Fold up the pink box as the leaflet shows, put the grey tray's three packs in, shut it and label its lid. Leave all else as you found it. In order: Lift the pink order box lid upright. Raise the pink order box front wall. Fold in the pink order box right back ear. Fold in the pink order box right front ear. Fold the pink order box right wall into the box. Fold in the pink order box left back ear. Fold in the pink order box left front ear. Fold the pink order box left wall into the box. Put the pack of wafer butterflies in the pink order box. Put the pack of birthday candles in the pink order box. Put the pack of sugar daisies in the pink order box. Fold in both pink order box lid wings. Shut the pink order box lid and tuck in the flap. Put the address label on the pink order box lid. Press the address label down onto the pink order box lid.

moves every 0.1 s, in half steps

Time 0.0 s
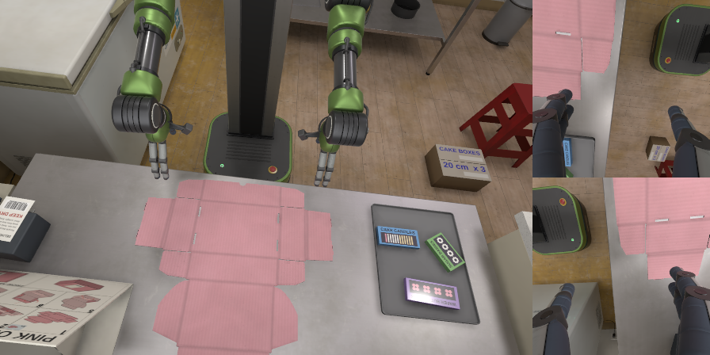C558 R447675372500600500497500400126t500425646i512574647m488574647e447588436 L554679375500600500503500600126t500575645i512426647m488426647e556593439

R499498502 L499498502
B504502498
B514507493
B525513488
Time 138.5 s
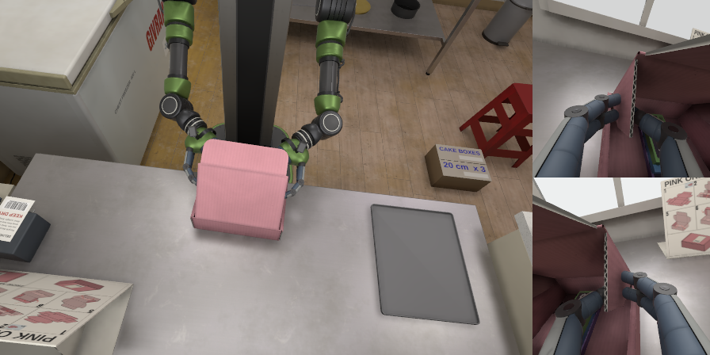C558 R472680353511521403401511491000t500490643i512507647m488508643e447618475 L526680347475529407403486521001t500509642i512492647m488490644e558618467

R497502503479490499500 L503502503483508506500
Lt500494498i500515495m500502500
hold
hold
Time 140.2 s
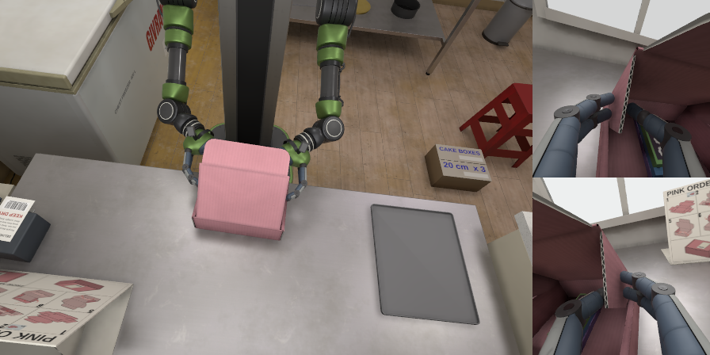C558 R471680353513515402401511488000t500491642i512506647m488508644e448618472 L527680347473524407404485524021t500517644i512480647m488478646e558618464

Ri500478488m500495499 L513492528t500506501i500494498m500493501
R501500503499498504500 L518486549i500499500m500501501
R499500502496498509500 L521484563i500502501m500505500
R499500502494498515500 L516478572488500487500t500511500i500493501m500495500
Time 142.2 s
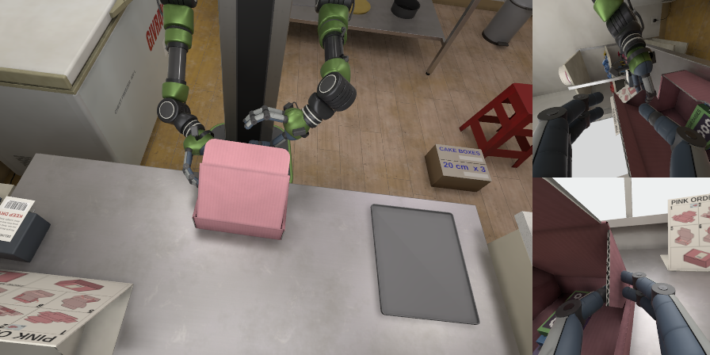C558 R471680353513514402401500487000t500491642i512506648m488508645e448618472 L503656378404522483526593473048t500533645i512468647m488468647e558618478

L470448518430546403500
L475438510425544404500
L478430496422544407500
L476432478422544407500
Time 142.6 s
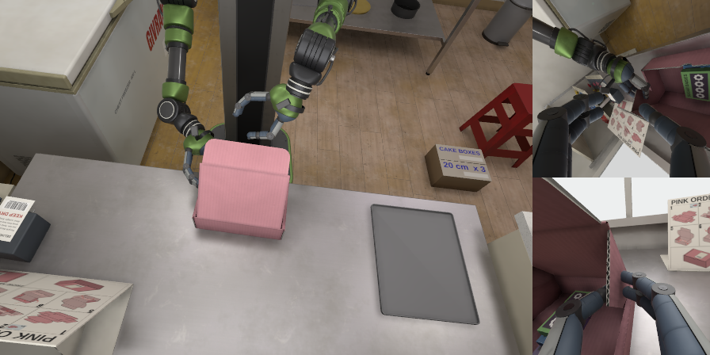C558 R471680353513514402401500487000t500491642i512506648m488508645e448618472 L499649379423563487553552433048t500533645i512468647m488468647e561618479

L469446456426546406500
L461464438431550404500
L453482425438554402500
L447494418445560401500
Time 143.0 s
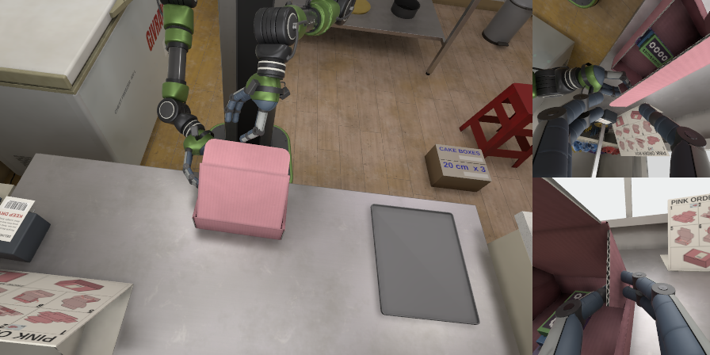C558 R471680353513514402401500487000t500491642i512506648m488508645e448618472 L495644371453586478547503412048t500533645i512468647m488468647e557618470

L445498418449566402500
L449500425456566411500
L461500438463562428500
L476500457474548450500
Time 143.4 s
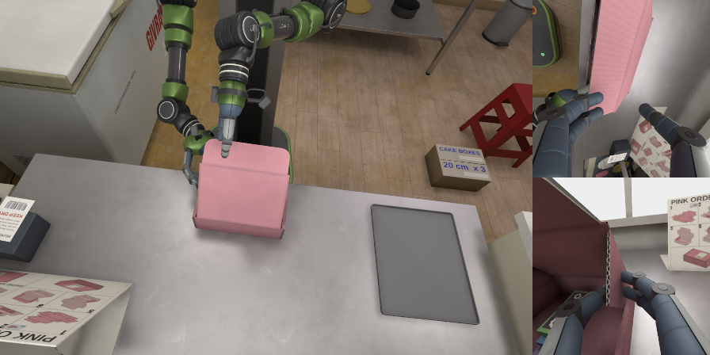C558 R471680353513514402401500487000t500491642i512506648m488508645e448618472 L488645358491593465502465406048t500533645i512468647m488468647e548617459

L490498475483530470500
hold
hold
hold
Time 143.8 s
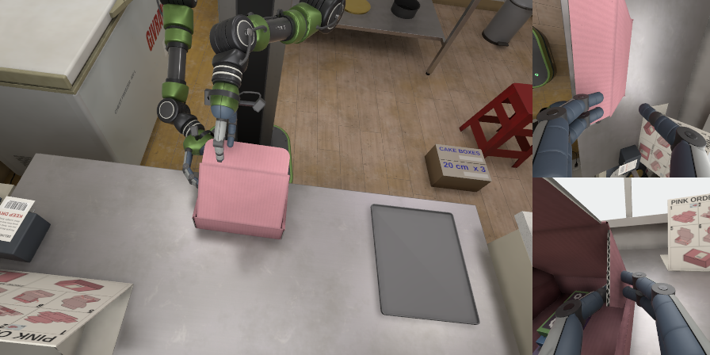C558 R471680353513514402401500487000t500491642i512506648m488508645e448618472 L487644355496592461490461409048t500533645i512467647m488468647e547617457

hold
Rt500516491i500474485
L504510506
L507530515
L511550521502498501500t500503500i500498500m500497500
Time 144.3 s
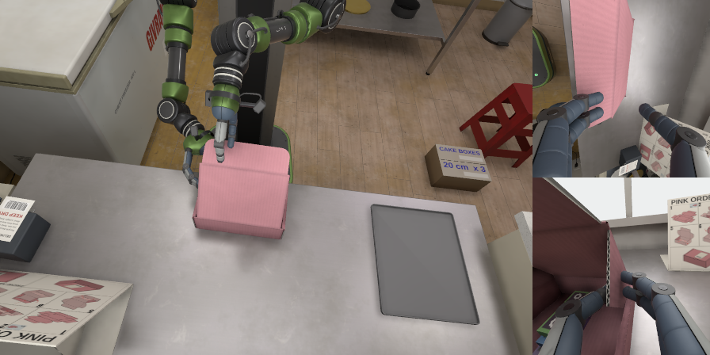C558 R471680353513514402401500487000t500491642i512506648m488508645e448618472 L488647356496592461490461409048t500533645i512467647m488468647e547617458

L509560522507498498500
L507564515513498499500i500498500
R502498501 L502566505518500498500i500498500m500498500
L502568494522500498500
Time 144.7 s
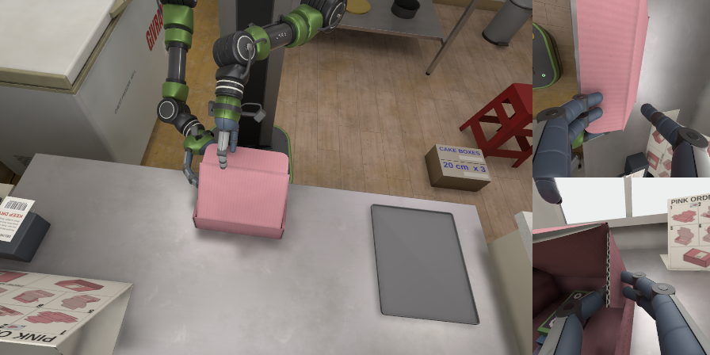C558 R471681353513514402401500487000t500491642i512506648m488508645e448618472 L488656358497594467491467406052t500536645i512467646m488467646e548617459

L500570483525500496500i500497500m500497500
L500562478522500498500t500499500i500500501m500501500
L500548477518500498500t500492499i500506500m500506500
L500534478t500486498i500511499m500510499
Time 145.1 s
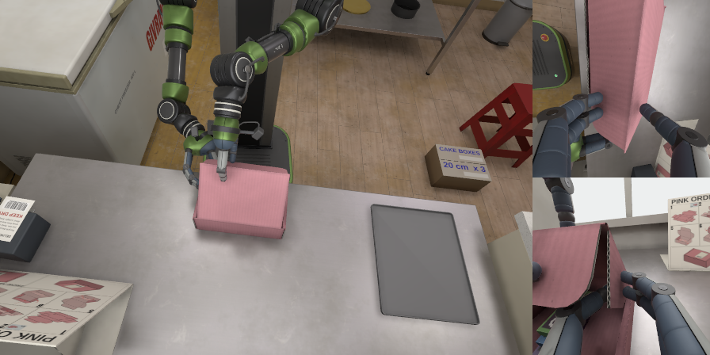C558 R471681353513514402401500487000t500491642i512506648m488508645e448618472 L488665355498598479490479403046t500532645i512468646m488469646e544616453

L499522480t500485497i500512498m500511499
L499516485498500499500t500495499i500506499m500505499
L501512492t500499500i500506499m500506499
Lt500502502i500504500m500505500
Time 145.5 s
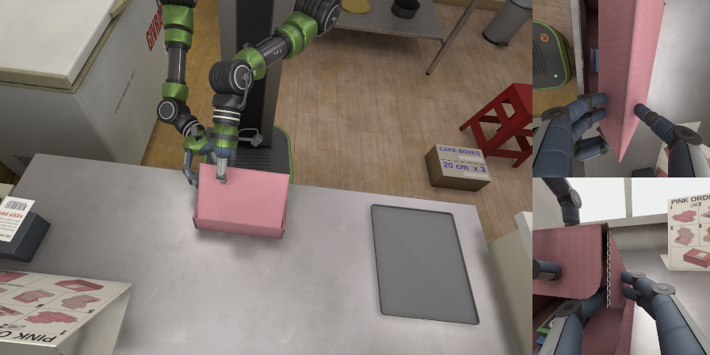C558 R471681353513514402401500487000t500491642i512506648m488508645e448618472 L488667353498598479490479403036t500526644i512473646m488473645e543615451

Lt500501501m500503500
Lt500499500i500502500
Li500501500m500501500
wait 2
Rt500509496i500485493
Rt500501500i500498500m500499500
Rt500499500i500501500m500501500
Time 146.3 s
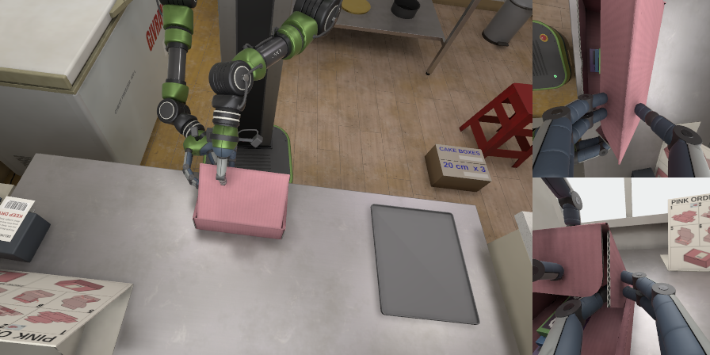C558 R471681353513514402401500487000t500490643i512507648m488508645e448618472 L488668353498598479490479403036t500527644i512474646m488474646e543615451

Rt500497500i500502500m500503500
Rt500497500i500503499m500505500
Rm500504500 L502502501
hold
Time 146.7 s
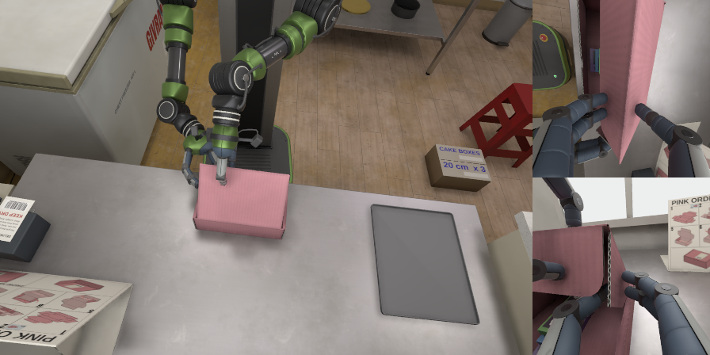C558 R471680353514513402401499486006t500487643i512510648m488512645e448618472 L488668353498598479490479403036t500527644i512474646m488474646e543615451

Rt500498500
R499500502t500490501i500510500m500506501
R497500503t500486502i500511499m500507501
R493498512t500485502m500507501
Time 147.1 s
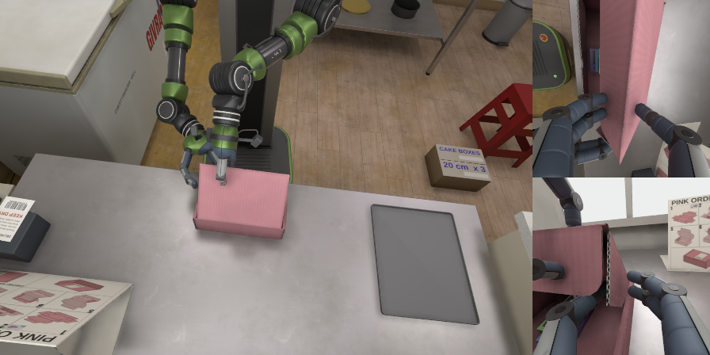C558 R471680353514513402401499486023t500477644i512518647m488518646e448618472 L488668353498598479490479403036t500527644i512473646m488474646e543615450

R493494531t500488501
R494492551t500492501
R493488566t500495501
R472490575t500499501m500501500 L502506507495500502500
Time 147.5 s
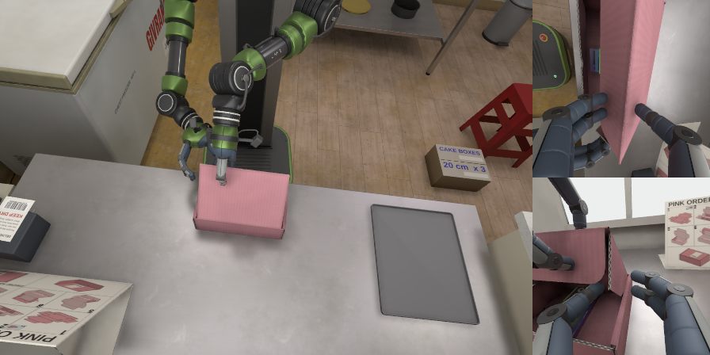C558 R469679360514514402401499486036t500468645i512521647m488520647e448617478 L488668353498598479490479403036t500527644i512474646m488474646e543615450

R430492583t500507500 L504518517484500503500
R390500572498502510500t500510500 L505532527473500503500
R360508537496506533500t500509500 L506544534465500502500t500497500i500503500m500503500
R344514501497510554500 L506548536463500503500
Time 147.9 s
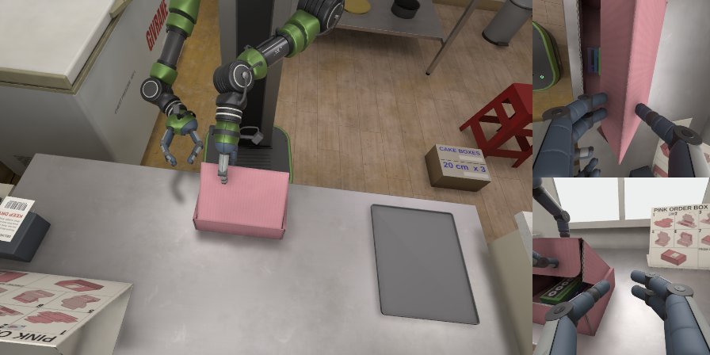C558 R453679370511513402401491487027t500477646i512521647m488521647e454616485 L488672356497594466491466406036t500527644i512474646m488474646e546616456

R336518477497510570500 L504552534462500505500
R329518466500508575500 L503546527466502504500
R325518464501506577500 L502532518
R325516464505504579500
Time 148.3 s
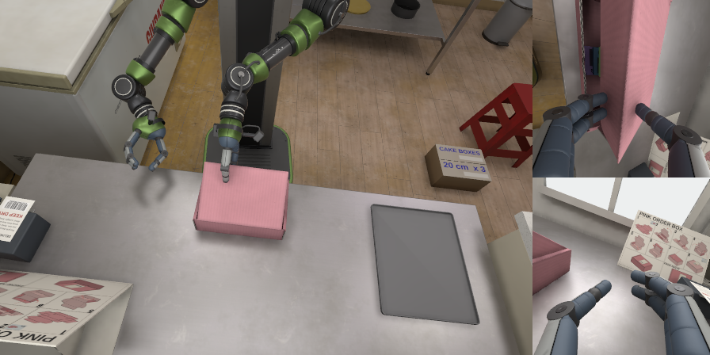C558 R427682364503514401411454491026t500478646i512521647m488521647e454617476 L489678360496587451491451413037t500527645i512473646m488474646e550617462

R325514466507502579500
R323512466511498579500
R324510468514496578500
R324508468516496577500
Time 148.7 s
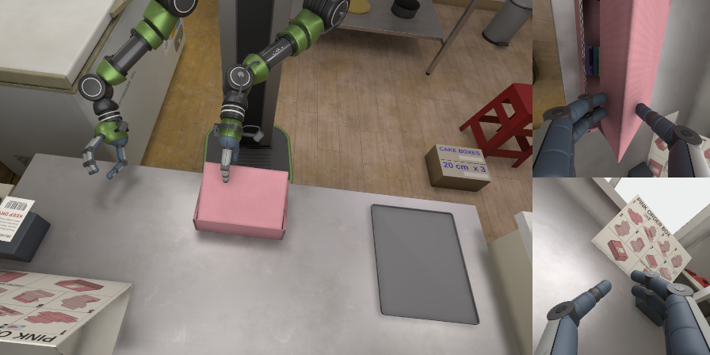C558 R400685359497518402438423488026t500478646i512521647m488521647e446618465 L489678360495587451491450414037t500527645i512473647m488474646e551618463

R326508469517494575500
R325506471519494574500
R325504471521492574500
R338502476523492569500
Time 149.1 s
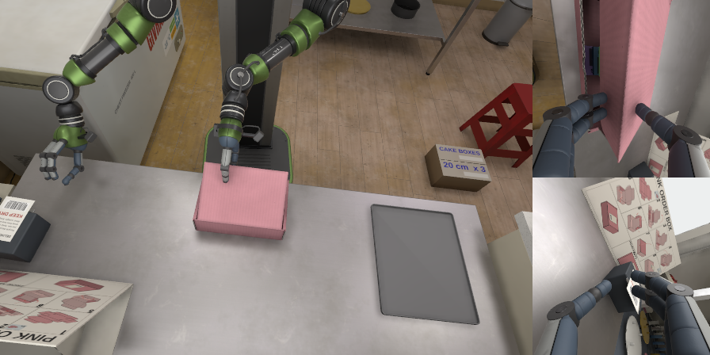C558 R373686354493525403473406478026t500478646i512521647m488521647e433616454 L488678360495587451491450414037t500527645i512473647m488474646e551618463

R362500480521494559500
R401498486516496542500
R441498493510498525500
R473496498506500513500
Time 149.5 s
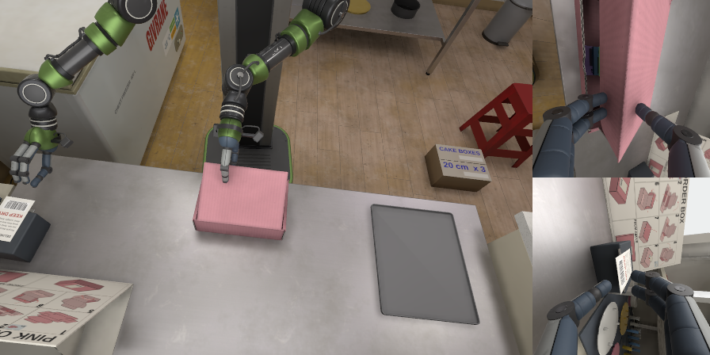C558 R358687351489530405495405470026t500478646i512521647m488521647e423613447 L488678360495587451491450414037t500527645i512473647m488474646e551618463

hold
hold
R502498501
hold
hold
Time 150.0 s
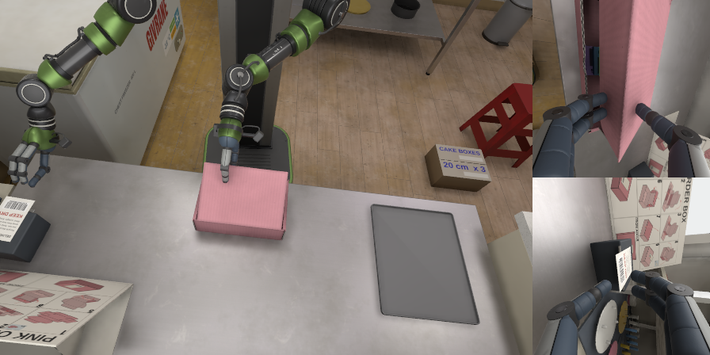C558 R357686351488531406496405469026t500478646i512521647m488521647e423613447 L488678360495587451491450414037t500528645i512473647m488474646e551618463

hold
R502498501
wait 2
R502498501 L502512505494500500500
L503520510487500501500
L504528512482500502500
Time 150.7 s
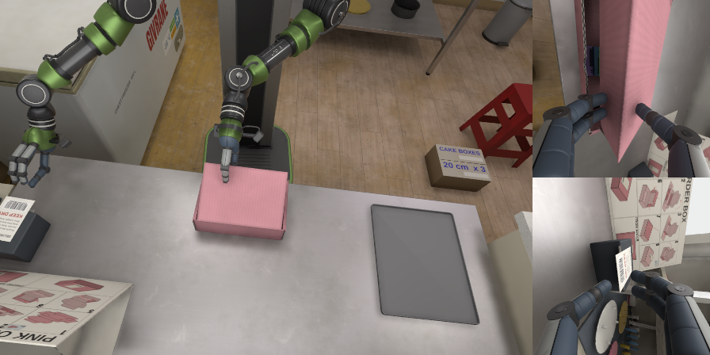C558 R357687351488531406496405469026t500478646i512521647m488521647e423613446 L488680360495585447491447416037t500528645i512473647m488474646e551618463

L502526511484500503500t500498500i500502500m500502500
L500516511493498502500t500499500i500501500m500501500
L498504510506496500500t500501500i500499500m500499500
L498496510520496499500t500502500i500498500m500498500
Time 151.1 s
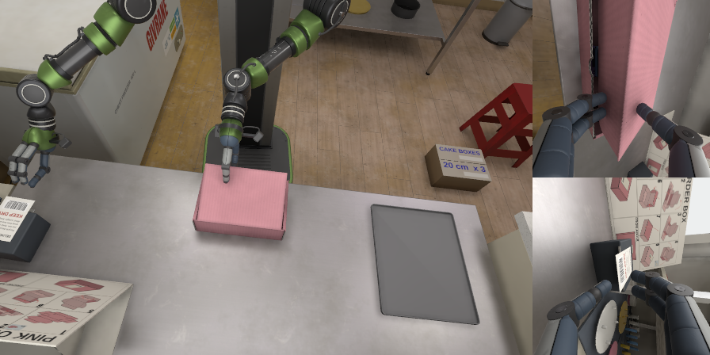C558 R357687351488531406496405469026t500478646i512521647m488521647e423613446 L488682362496583445493445417041t500530645i512471647m488472647e551618464

L498496510531496497500t500499500i500500499m500500499
L500498513540498496500t500500499i500499500m500499500
L501502515544500497500t500503500i500496500m500496500
L501510520544502497500t500507500i500492500m500492500
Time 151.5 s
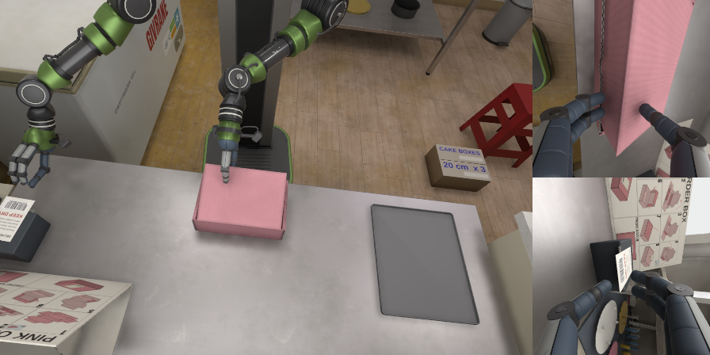C558 R357687351488531406496405469026t500478646i512521647m488521647e423613446 L488682364498593463493462408049t500535645i512469647m488469646e550617462

L501518520539502498500t500505500i500495500m500495500
L503528520530502499500t500506500i500495500m500494500
L503536516520500499500t500504500i500497500
L502540511511500498500t500503500
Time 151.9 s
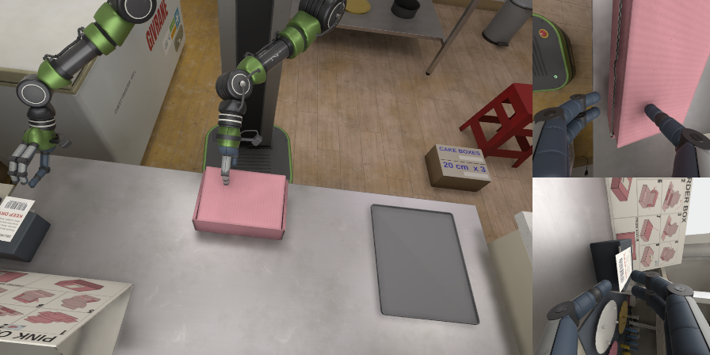C558 R357687351488531406496405469026t500478646i512521647m488521647e423613447 L488686367498597477492477403061t500541645i512463647m488463646e548617459

L501540509
L502530505
L500518504502500501500t500500501
Lt500498501
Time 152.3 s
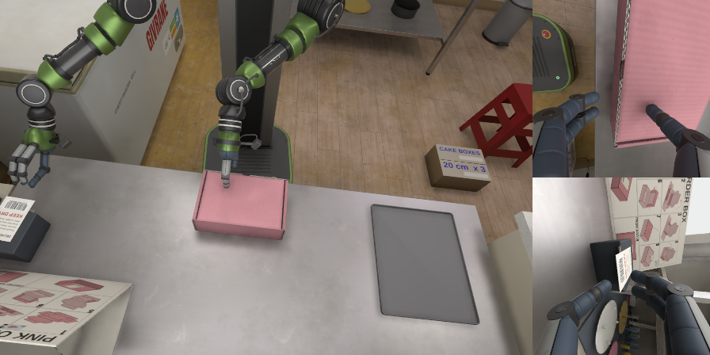C558 R357687351488531406496405469026t500478646i512521647m488521647e423613447 L488691367499598479492479403064t500543645i512462647m488462646e547617458

hold
Lt500497500
Lt500496500
L502500501
R502500501t500505500i500495500m500496500 L502498501t500495500i500504500m500504500
R499508491t500504499i500497499m500498499 L501486503t500488500i500512500m500512500
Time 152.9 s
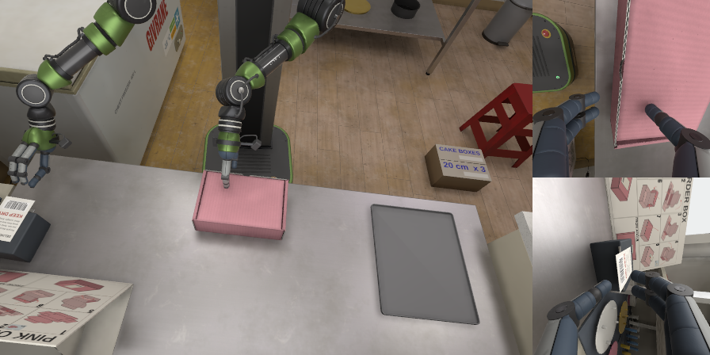C558 R357687351488531406496405469025t500479646i512521647m488521647e423613446 L488691367499598479492479403062t500542646i512463647m488463646e547617458

R496518482500502500500t500510497i500492498m500492498 L503472503t500488500i500512500
R493524472t500503499i500498499m500499499 L501454503t500488500i500512500m500512500
R493522467500504500500t500508497i500493498m500494498 L502444501t500487500i500511500m500512500
R493516461t500498501i500500501m500500501 L502454501t500489500i500505500m500505500
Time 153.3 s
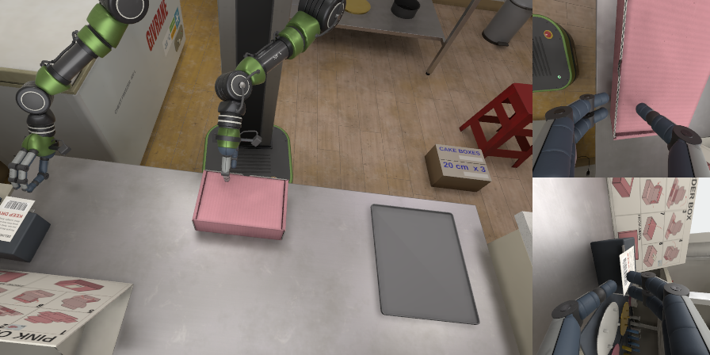C558 R356690347487531406495405470013t500486644i512515645m488516645e419610442 L488686367499598479492479403034t500527646i512476647m488476647e548617459

R495508457t500502500i500498500m500498500 Lt500494500i500505500m500505500
R495502462t500496503i500502502m500502502 Lt500498499
R497500469t500497501m500501501 Lt500493497i500508498m500507498
R499498480t500497501 L501496503t500496499i500502499m500502499
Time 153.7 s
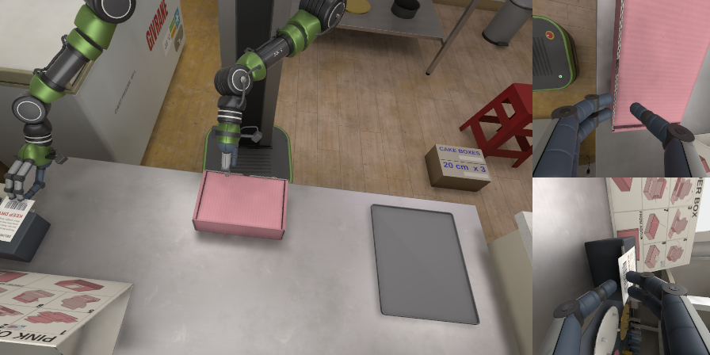C558 R355691341486531406495405470014t500484645i512515647m488516646e413606435 L488682367499598479492479402021t500520645i512482647m488482646e548617459

Ri500501500 Lt500492498i500505498m500505498
Lt500503501i500498501m500498501
Lt500503501
hold
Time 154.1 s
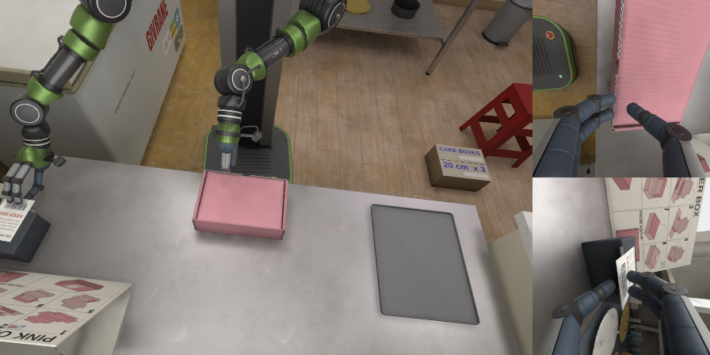C558 R355691340486531406495405470016t500483645i512516647m488516646e412605434 L488682367499598479492479402017t500517644i512483646m488483646e548617460

Lt500502501
Rt500504500i500496500m500496500
Ri500495500m500495500
Rt500505500i500495500
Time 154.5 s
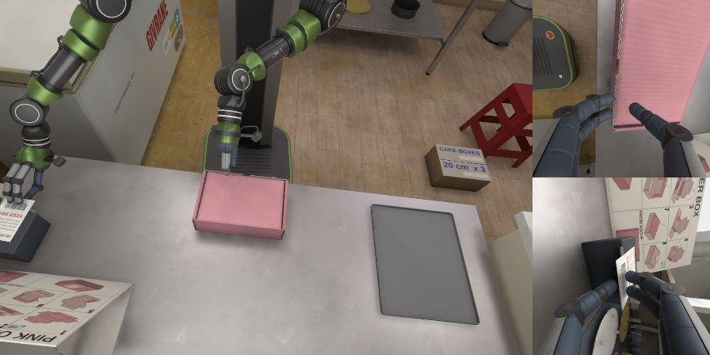C558 R355691340486531406495405469009t500486645i512513647m488513647e412605434 L488682367499598479492479402020t500519645i512482647m488482646e548617460

Rt500505500i500495500m500495500
Rt500505500i500495500m500495500
Rt500505500i500495500m500495500
Rt500505500i500495500m500495500
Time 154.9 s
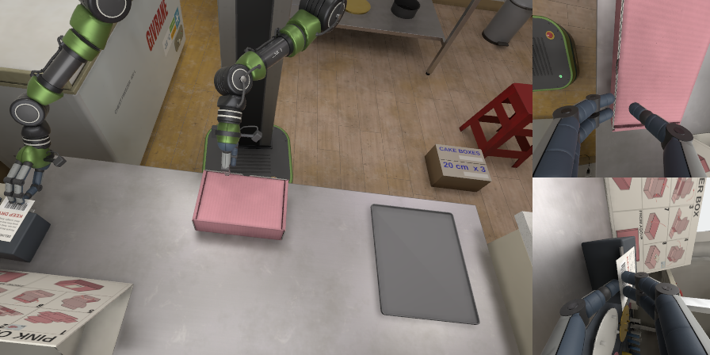C558 R355691340486531406495405469000t500491646i512508647m488508647e412605434 L488682367499598479492479402020t500519645i512482647m488482646e548617460

Rt500502499i500498499m500498499
Rt500506496i500495497m500495497
Rt500511494i500491495m500492495
Rt500512494i500490496m500491496
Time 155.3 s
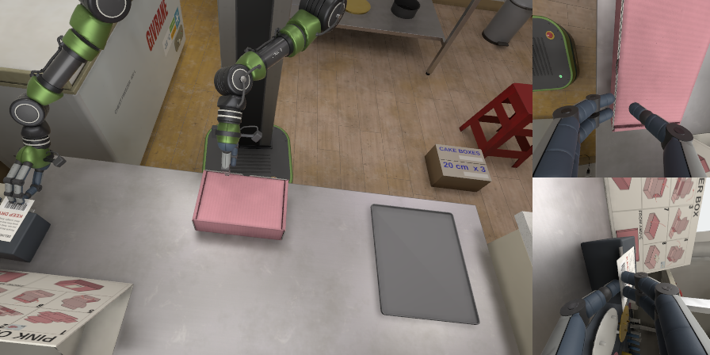C558 R355691339486531406495405470000t500492645i512508646m488508646e412605434 L488682367499598479492479402020t500519645i512482647m488482646e548617460

Rt500511495
Ri500491496 L503498499500494504500
R501488503 L508498490511468523500
R501476503 L515500478520438544500
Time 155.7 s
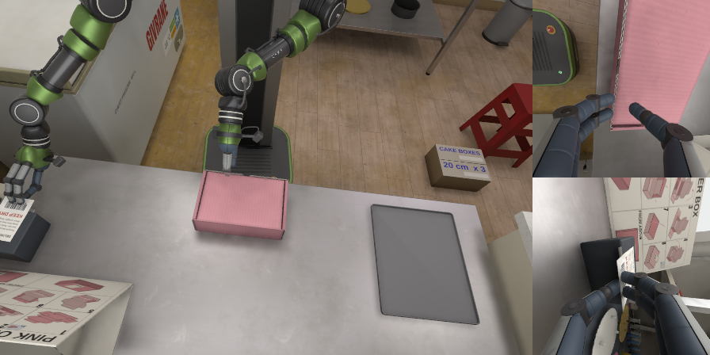C558 R355691339486531406495405470000t500493644i512507646m488507646e412605434 L489682367495598481501481402020t500519645i512482647m488482646e548617459

R501464503i500491496 L520500469528412562500
R502456505 L523500466532398570500
R504448508i500491496m500491496 L524498464533392572500
R502438511 L523498466533388570500
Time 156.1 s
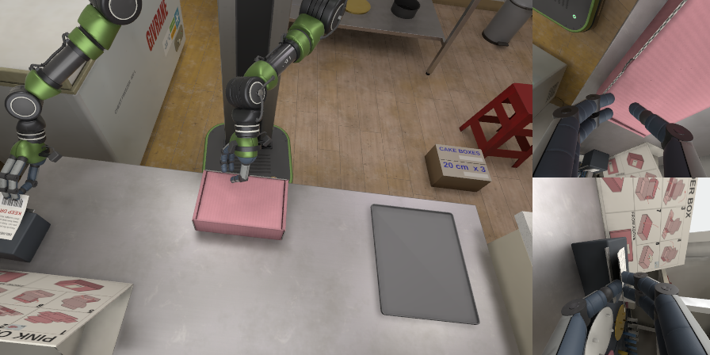C558 R355685340486531406495405469000t500494644i512507646m488507646e417608438 L491682362467593487553507416020t500519645i512482647m488482646e548616456

R502432511 L522496465534386568500
R504430512 L522496465535386566500
R504430512 L521496467536384563500
R508434512497500503500 L521496467537384561500
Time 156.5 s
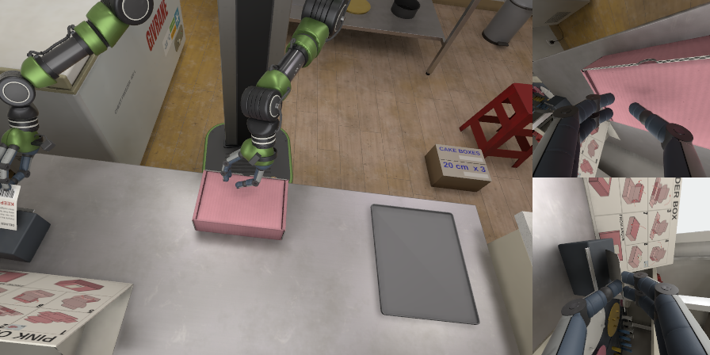C558 R355674341486531406495405469000t500494644i512507646m488507646e422612443 L493682356446581476582544464020t500519645i512482647m488482646e548616452

R540456508482508513500 L520494469538384557500
R577480505470516523500 L521496472542382554500
R614498511465518525500 L521496472543382550500
R631500515466516523500 L521496472546382549500
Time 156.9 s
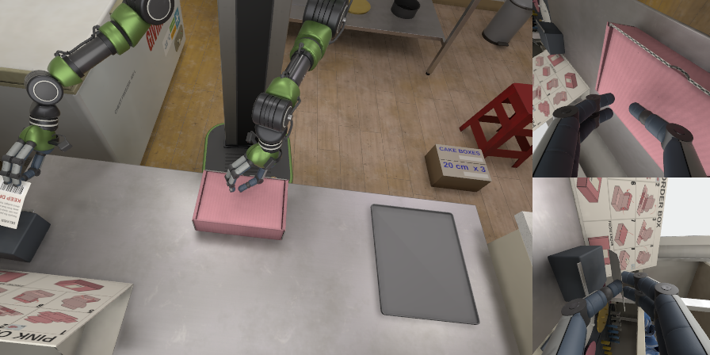C558 R366671342477517404503402482000t500494644i512507646m488507646e433616451 L496681351445571457568568526020t500519645i512482647m488482646e549615449

R637500515475510516500 L522496470549382546500
R637502511484504509500 L520498469552382543500
R636502506490498503500 L518498470555382540500
R635504504494494498500 L518496470558382539500
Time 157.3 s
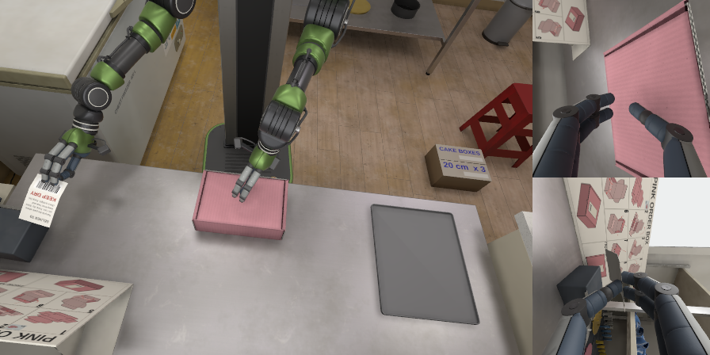C558 R386671344474507404508401490000t500494644i512507646m488507646e445618462 L499681345459573445519565573020t500519645i512482647m488482646e548614444

R637504504498490495500 L519496473561382536500
R636502506500490494500 L521494474565384533500
R637500511501488492500t500508497i500490496m500490496 L522492474567386532500
R637498515501488492500 L524490475570386530500
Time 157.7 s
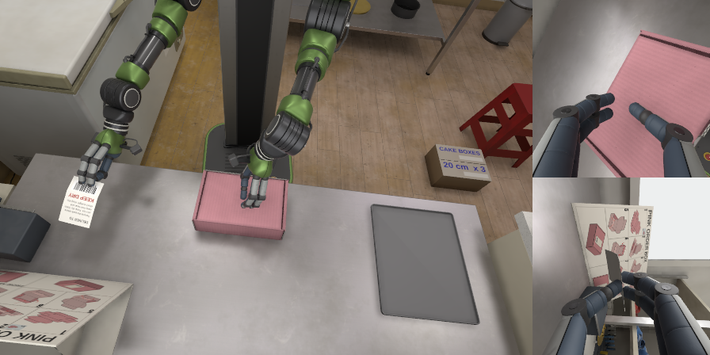C558 R407672345479508403505401491000t500494644i512507646m488507646e450618471 L503680341478585453458535583020t500519645i512482647m488482646e547611435

R637496517501488492500 L524486477570388529500
R635496516501488492500 L526482478573388527500
R635498516501486492500 L525480479576390526500
R635498516501486492500 L527478480576394526500
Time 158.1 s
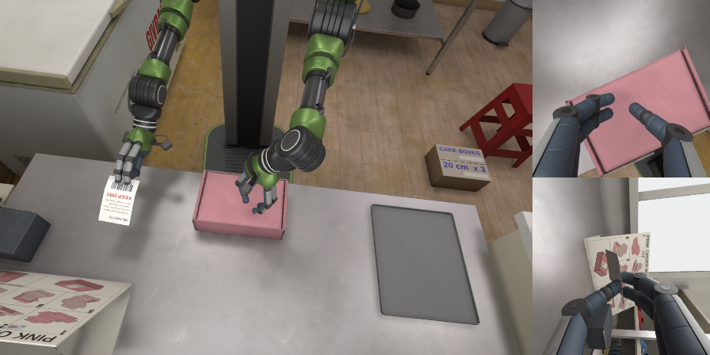C558 R426672347484510402501401490000t500494644i512506646m488506646e450617479 L506679338485595474417503556020t500519645i512482647m488482646e548606425

R636498515503486493500 L523482483566408523500
R636500515505488493500 L519484488554426520500
R636498515507488494500 L513490494536452513500
R636498515508488495500
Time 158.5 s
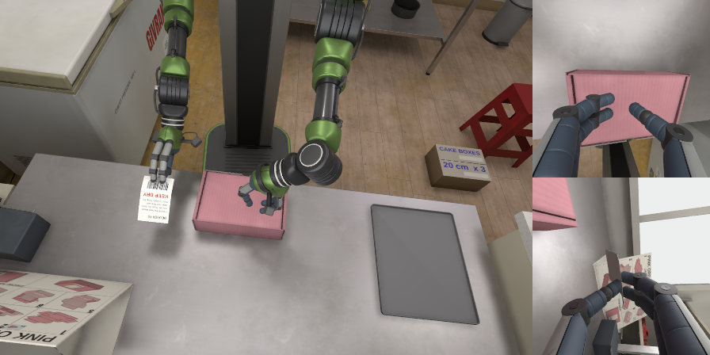C558 R449672349492513401498401487000t500494644i512506646m488506646e446617483 L509677336480598499403480511020t500519645i512482647m488482646e550602418

R636496515510490495500
R636494513515492495500
R636492513516496497500
R636490515520498499500
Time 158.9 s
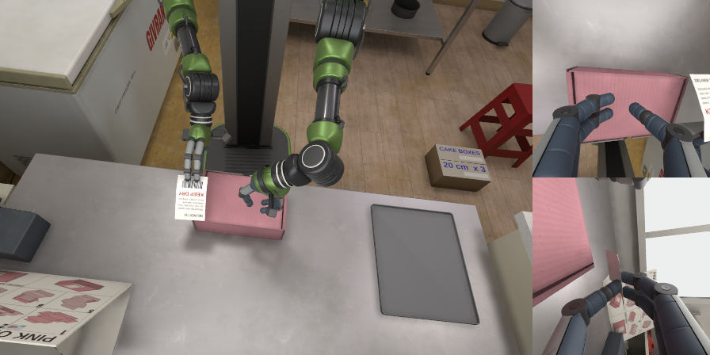C558 R470671351495521402496402480000t500494644i512506646m488506646e443617480 L510676336479598500403479508020t500519645i512482647m488482646e550601417

R635488516519502501500
R632486519518504503500
R615486518514504503500
R593486514
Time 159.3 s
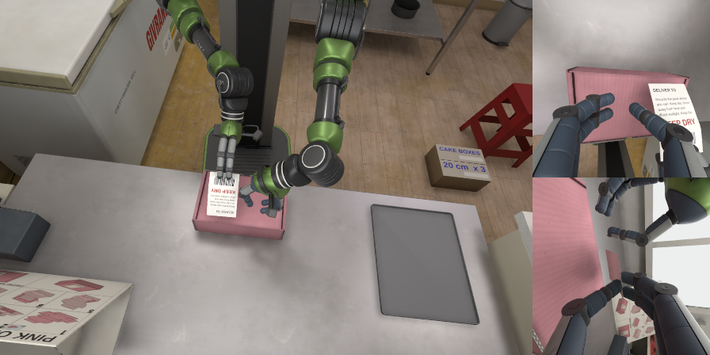C558 R490670354493529405497404471000t500494644i512506646m488506646e444618472 L510676336479598500403479508020t500519645i512482647m488482646e550601417

R560492510506502502500
hold
L499498502
hold
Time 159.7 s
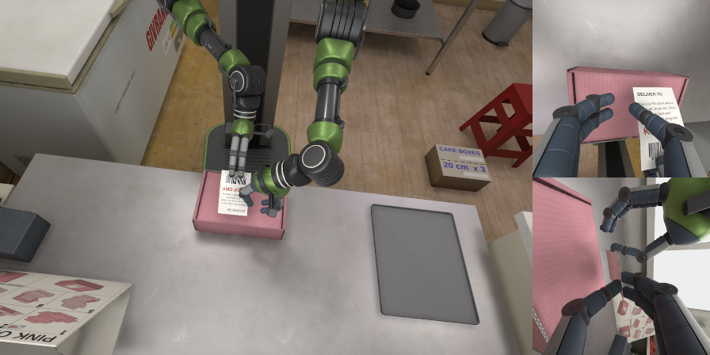C558 R495669355492531405498405469000t500494644i512506646m488506646e446618468 L510676336479598500403479508020t500519645i512482647m488482646e550601417

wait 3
R499498502
hold
hold
R499510504
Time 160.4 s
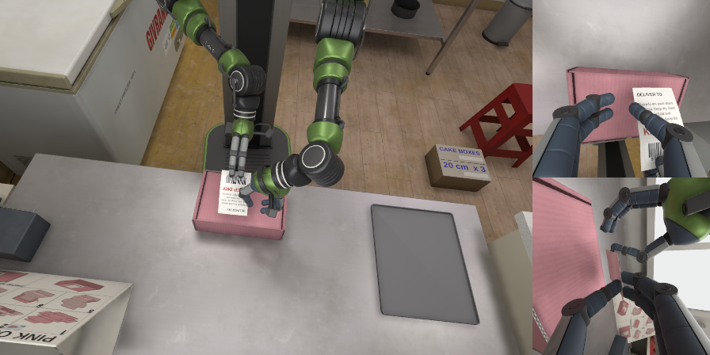C558 R495669355492531405498405469000t500494644i512506646m488506646e446618468 L510676336479598500403479508020t500519645i512482647m488482646e550601417

R500522504 L494498504
R500532506 L463504512
R502534507 L426508521
R501538513511500498500 L396512527
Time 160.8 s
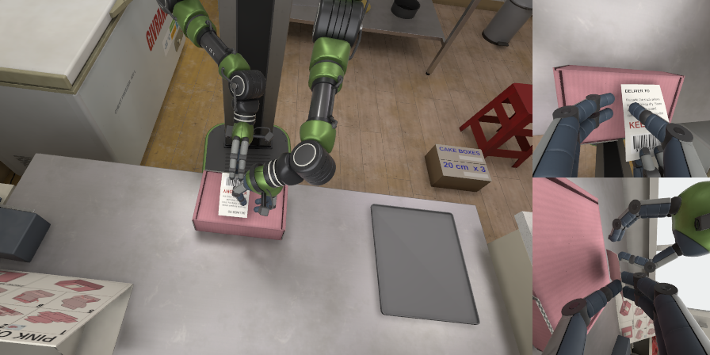C558 R495674355492531405498405469000t500494644i512506646m488506646e446618468 L504677337479598500403479508020t500519645i512482647m488482646e549601417

R501542520525500496500 L386516530
R499544519544500495500 L412526523
R503544516555500495500 L447538516
R504530508547498494500t500512494 L478542509m500506498
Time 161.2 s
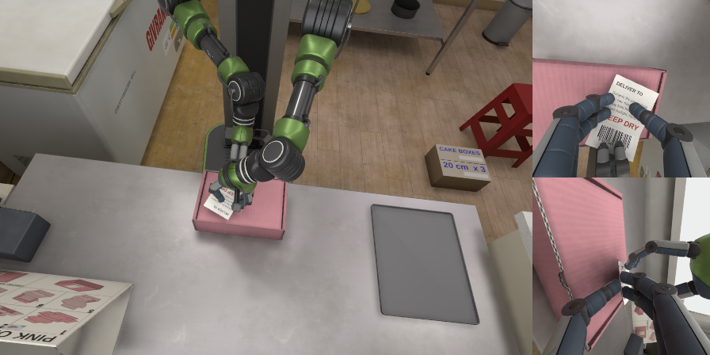C558 R495681358493551414496414450000t500493645i512506646m488506646e448618465 L490682341479598500402479508021t500519645i512482647m488480647e542600417

R506518507531498497500i500492496 L493542502
L500538500m500502500
L502534501
L501524503
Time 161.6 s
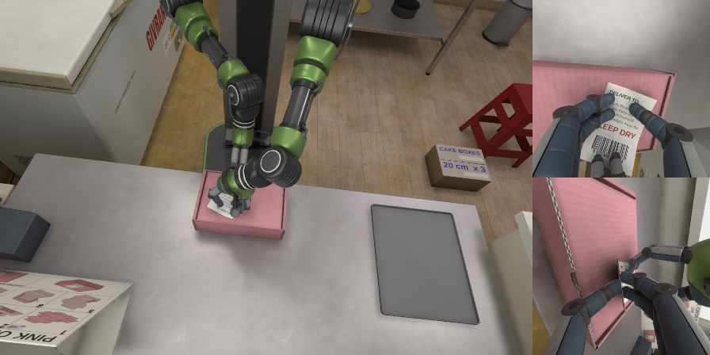C558 R496683358494559419496419442000t500493645i512506646m488506646e450618463 L490687340479598500403479508018t500519645i512483646m488485645e541597413

Lm500497501
R499498502 Li500498501m500495502
Li500497502m500494503
Li500496502m500492503
